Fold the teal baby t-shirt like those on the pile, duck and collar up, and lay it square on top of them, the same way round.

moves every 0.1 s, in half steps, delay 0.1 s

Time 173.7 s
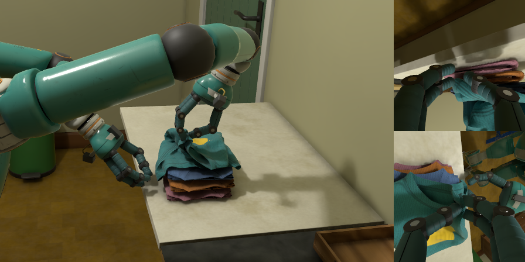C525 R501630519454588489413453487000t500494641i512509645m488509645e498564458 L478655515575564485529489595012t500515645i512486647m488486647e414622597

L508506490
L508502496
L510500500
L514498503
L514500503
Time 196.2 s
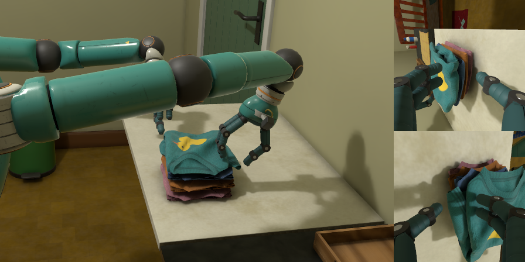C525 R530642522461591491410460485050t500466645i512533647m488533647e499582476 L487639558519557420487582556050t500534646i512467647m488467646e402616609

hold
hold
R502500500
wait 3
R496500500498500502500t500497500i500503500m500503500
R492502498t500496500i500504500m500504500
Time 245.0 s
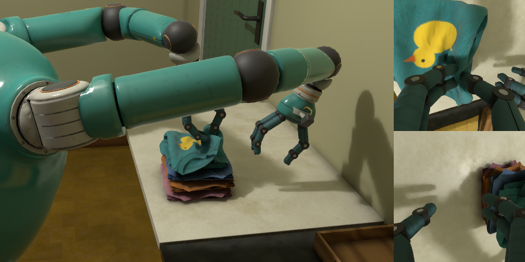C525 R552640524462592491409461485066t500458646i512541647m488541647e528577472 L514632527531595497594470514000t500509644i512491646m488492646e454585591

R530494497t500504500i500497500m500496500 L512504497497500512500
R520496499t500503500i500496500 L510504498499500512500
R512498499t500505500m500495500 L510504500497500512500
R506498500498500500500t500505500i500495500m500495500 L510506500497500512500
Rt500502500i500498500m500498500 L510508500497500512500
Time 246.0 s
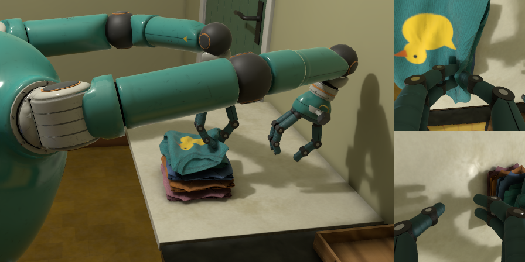C525 R559638524461591490410460486042t500470645i512529646m488530646e526581480 L520636526507599491599494513000t500508644i512491646m488492646e459587580

Rm500501501 L508510500497500512500
L508512498497500512500
L508512500497500512500
L508512500497502512500
L508510498497502512500
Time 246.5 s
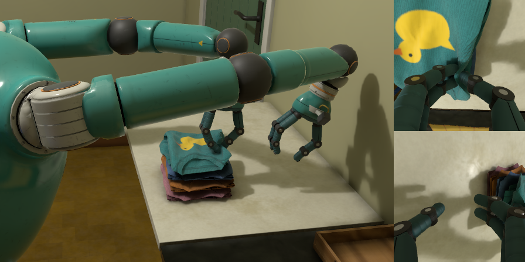C525 R559638524461591490410460486044t500469645i512530646m488530647e526581480 L522639526495599488599506513000t500508644i512491646m488492646e461589573

hold
L500502500
hold
hold
hold
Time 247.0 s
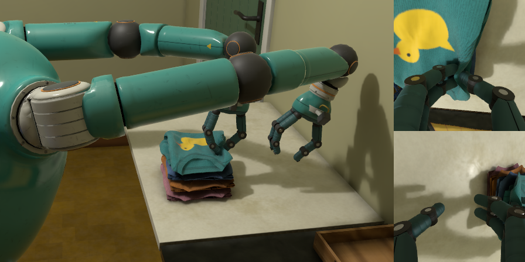C525 R559638524461591490410460486044t500469645i512530646m488530647e526581480 L522640526490599487599512512000t500508644i512491646m488492646e462590569

hold
L500500500
L502498500t500497499i500503499m500503499
L502496500502498498500t500502500i500499500m500498500
L502498500502498496500t500507501i500496501m500495501
L504498502t500510502i500492501m500491501
L504498502500500498500t500507501i500494500m500494500
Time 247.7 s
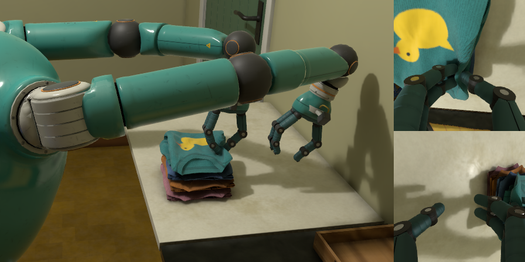C525 R559638524461591490410460486044t500469645i512530646m488530647e526581480 L523640526491599488599510513004t500511644i512489646m488490646e462589569

L504498500500500498500t500506500i500491500m500494500
L504500500500500496500i500496500
L506500502t500504500i500496500m500496500
L506500502502500498500m500497500
L504500502502500498500
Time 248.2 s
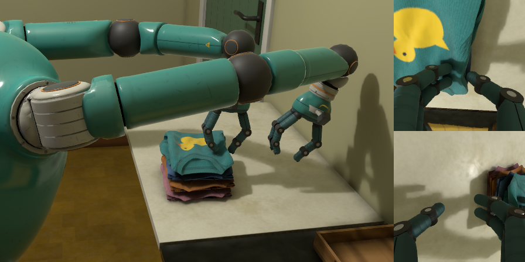C525 R559638524461591490410460486044t500469645i512530646m488530647e526581480 L524639526494599487599508513022t500520645i512481646m488481646e462589569

L504500502502500496500
L506500502502498494500
L508500502502498490500
L508502502501500488500
L508502502503500488500
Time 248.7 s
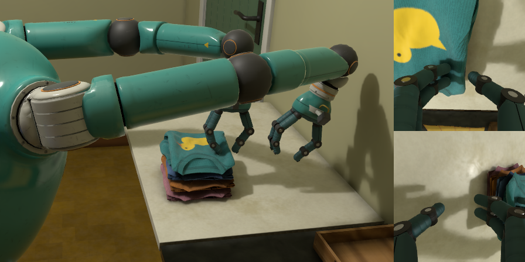C525 R559638524461591490410460486044t500469645i512530646m488530647e526581480 L526639526499599489599502513026t500522645i512479646m488479646e462589571

L508504500503500488500
L508504502504500490500
L506506502502498494500
L504506502
L504508502
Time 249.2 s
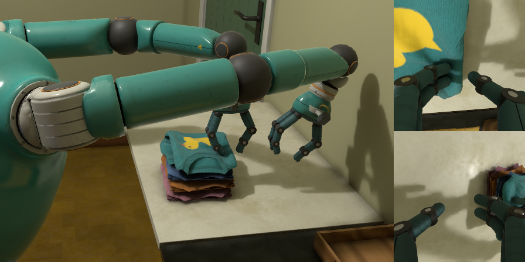C525 R559638524461591490410460486044t500469645i512530646m488530647e526581480 L528640527509599492599493514026t500522645i512479646m488479646e461589574

L504508500
L504508500i500501501
L502508500
hold
hold
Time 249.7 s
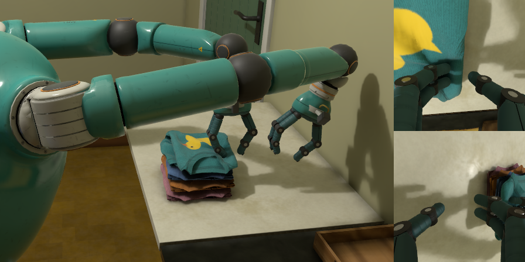C525 R559638524461591490410460486044t500469645i512530646m488530647e526581480 L529641527509599492599493514025t500522645i512479647m488479646e461590573

L502504502
L500502502
L498496504
L496492506
L494486506
L492478508i500499500
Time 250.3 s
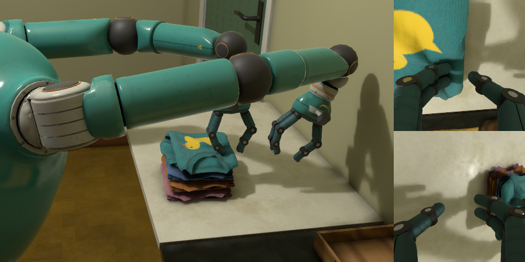C525 R559638524461591490410460486044t500469645i512530646m488530647e526581480 L528640528509599492599493514025t500522645i512480647m488479646e461589574

L490474510
L488470511
L488466511
L488468511
L492480506
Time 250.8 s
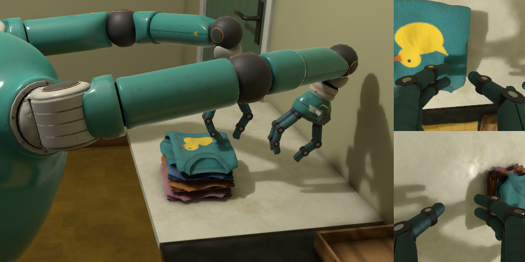C525 R559638524461591490410460486044t500469645i512530646m488530647e526581480 L525632530509599491599492514026t500522645i512479647m488479646e459585578

hold
hold
hold
L489498517494490504500t500502500i500499499m500498500
L480496533486480511500t500503500i500498499m500497500
L478496541483474513500
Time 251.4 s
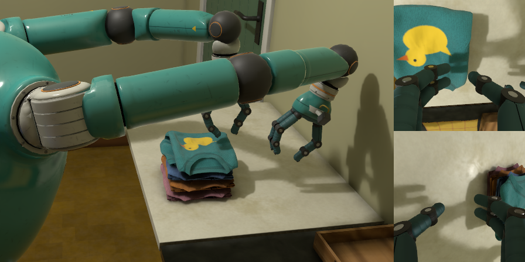C525 R559638523461591490410460486044t500469645i512530646m488530647e526581480 L524630532508599490598494517026t500522645i512479647m488479646e458584581

L478498539485474513500t500503500i500497500m500497500
L478498535485476513500
L480498533485476513500t500502500i500497500m500497500
L480498533485474513500t500502500m500498500
L481498531485474513500t500503500i500497500m500498500
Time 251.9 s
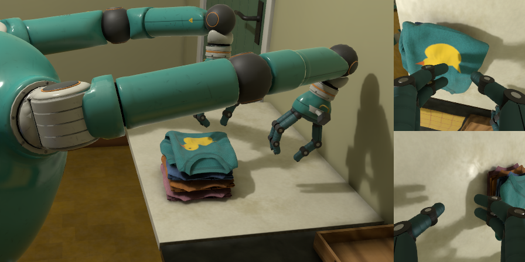C525 R559638524461591490410460486044t500469645i512530646m488530647e526581480 L518629542500597476591510540034t500526646i512476646m488475646e453587592

L481500527485476513500t500502500
L481500525485476513500t500502500i500497500m500498500
L481500523485474513500m500498500
L483502521485474513500t500502500i500497500m500497500
L483502519485476513500t500502500i500498500
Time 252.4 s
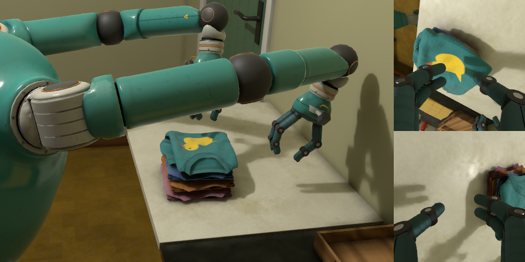C525 R559638524461591490410460486044t500469645i512530646m488530647e526581480 L512629550496592462577527558040t500529646i512472646m488472647e447591601

L483500517485476513500t500503500i500498500m500497500
L485504515485474513500i500498500
L485508515485474513500t500503500i500497500m500497500
L483510513485476513500
L482514511485476513500t500503500i500497500m500497500
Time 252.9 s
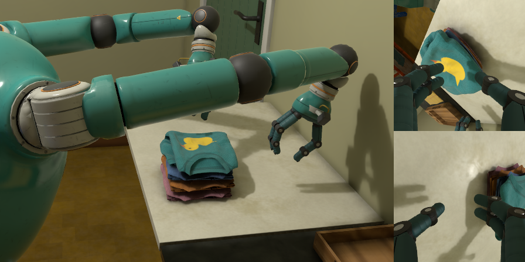C525 R559638524461591490410460486044t500469645i512530646m488530647e526581480 L508629554496585447557545569047t500532646i512469646m488469647e441596609

L484516509482474511500
L486516509482474511500t500502500i500498500m500498500
L488518507485476513500
L490518502485476513500t500502500m500498500
L492516500485474513500t500501500i500499500m500499500
